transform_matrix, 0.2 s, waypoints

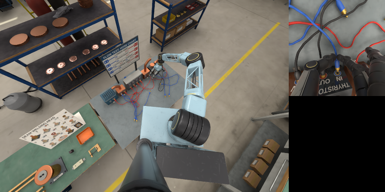R 803 123 60, -17 15 -97, -66 71 23, 0, tips 0 -14 177, 30 95 176, 0 9 179, -30 94 176. Base. Head 5 68. Camera -2 210 1180, 38 4 -92, 10 -100 0
matrix: -0.727 -0.664 -0.172 0.803 -0.686 0.712 0.151 0.123 0.022 0.228 -0.974 0.060; gripper: 0.000; thumb: 0.000 -0.014 0.177; index: 0.030 0.095 0.176; middle: 0.000 0.009 0.179; ring: -0.030 0.094 0.176
base: 0.000 0.000 0.000
head: 0.095 1.179

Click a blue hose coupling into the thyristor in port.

matrix: -0.728 -0.665 -0.169 0.809 -0.685 0.712 0.151 0.127 0.020 0.226 -0.974 0.061; thumb: 0.000 0.010 0.165; index: 0.030 0.095 0.177; middle: 0.000 -0.025 0.159; ring: -0.030 0.095 0.176
head: 0.093 1.178
